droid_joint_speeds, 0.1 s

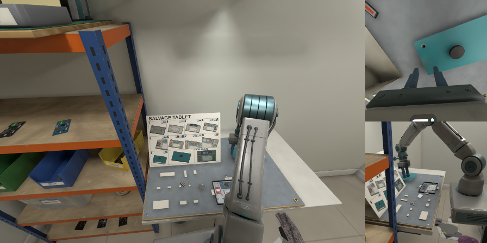R joints 26 45 -6 90 2 56 -13, 516 -271 63, -18 6 -98, -32 -95 0, 38. Torso joints 506. Base. Camera 9 136 731, 79 -12 -61, -16 -99 0

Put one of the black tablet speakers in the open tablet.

[-0.01, 0.44, -0.14, -0.87, 0.44, 0.71, 1.02, 0.66, 0.000, 0.000, 0.000, 0.00]
